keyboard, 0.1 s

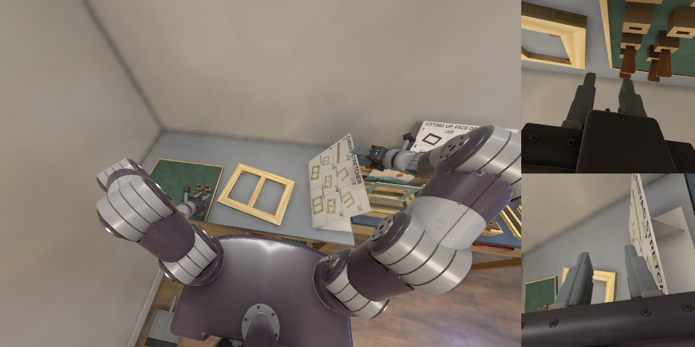R 400 532 458, -28 62 74, 86 50 -9, 40. L -280 782 391, 22 62 75, -95 -3 31, 31. Base. Camera 880, 0 83 56, 100 0 0

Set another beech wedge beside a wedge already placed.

L> a3 f9 q2 l1
